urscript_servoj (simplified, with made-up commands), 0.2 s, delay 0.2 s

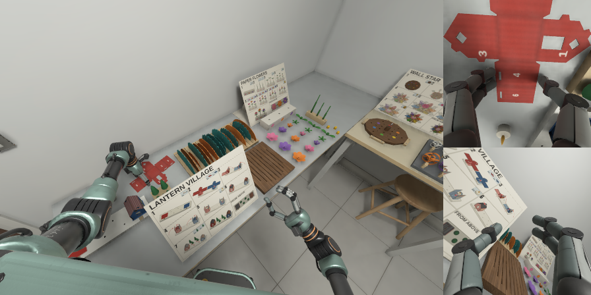R joints -18 13 85 135 -63 -92, 425 -150 186, 62 74 25, 31 -52 79, 50, tips 0 -34 146, 12 33 147, -12 33 146. L joints 26 25 50 23 -79 41, 516 470 17, 0 0 -100, -54 -84 0, 71, tips 0 45 146, 12 -43 147, -12 -43 147. Torso joints 838. Base. Camera 129 11 795, 64 8 -77, 13 -99 0
right: servoj([-0.3189, 0.2322, 1.4763, 2.3646, -1.1013, -1.5970])
right: rq_move(153)
right: set_thumb([0.000, -0.034, 0.146])
right: set_index([0.012, 0.033, 0.147])
right: set_middle([-0.012, 0.033, 0.146])
left: servoj([0.4556, 0.4385, 0.8668, 0.4011, -1.3764, 0.7190])
left: rq_move(111)
left: set_thumb([0.000, 0.045, 0.146])
left: set_index([0.012, -0.043, 0.147])
left: set_middle([-0.012, -0.043, 0.147])
set_torso([0.838])
set_base([0.000, 0.000, 0.0000])

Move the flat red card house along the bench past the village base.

right: servoj([-0.3155, 0.2302, 1.4743, 2.3605, -1.0999, -1.5944])
right: rq_move(152)
right: set_index([0.012, 0.032, 0.147])
right: set_middle([-0.012, 0.032, 0.146])
left: servoj([0.4752, 0.4279, 0.8099, 0.3904, -1.3393, 0.7048])
left: rq_move(152)
left: set_thumb([0.000, 0.031, 0.142])
left: set_index([0.012, -0.033, 0.144])
left: set_middle([-0.012, -0.033, 0.144])
set_base([0.000, 0.000, -0.0005])
